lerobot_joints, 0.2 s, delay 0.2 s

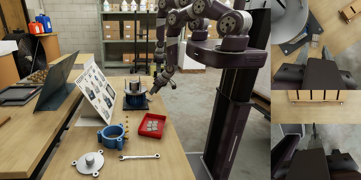R joints 45 35 47 99 -47 0 -10, 265 -396 141, 1 0 -100, 20 -98 0, 3. L joints -55 63 33 89 19 -36 -8, 336 -125 73, 44 -28 -86, -67 -74 -10, 42. Torso joints 892. Base. Camera 488 894 534, -2 -92 -40, -100 3 -1
{"right_j1.pos": 45.4, "right_j2.pos": 34.6, "right_j3.pos": 46.6, "right_j4.pos": 98.7, "right_j5.pos": -47.0, "right_j6.pos": -0.3, "right_j7.pos": -10.0, "right_grip.pos": 3, "left_j1.pos": -54.5, "left_j2.pos": 62.9, "left_j3.pos": 32.8, "left_j4.pos": 89.4, "left_j5.pos": 19.3, "left_j6.pos": -35.9, "left_j7.pos": -8.2, "left_grip.pos": 45, "t1.pos": 892.2, "forward.pos": 0.0, "left.pos": 0.0, "turn_left.pos": 0.0}

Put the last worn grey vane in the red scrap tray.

{"right_j1.pos": 45.4, "right_j2.pos": 34.8, "right_j3.pos": 47.5, "right_j4.pos": 97.5, "right_j5.pos": -47.0, "right_j6.pos": -0.3, "right_j7.pos": -10.0, "right_grip.pos": 0, "left_j1.pos": -55.9, "left_j2.pos": 73.1, "left_j3.pos": 19.8, "left_j4.pos": 95.7, "left_j5.pos": 21.5, "left_j6.pos": -41.3, "left_j7.pos": -8.5, "left_grip.pos": 45, "t1.pos": 895.7, "forward.pos": -0.1, "left.pos": 0.0, "turn_left.pos": 0.0}
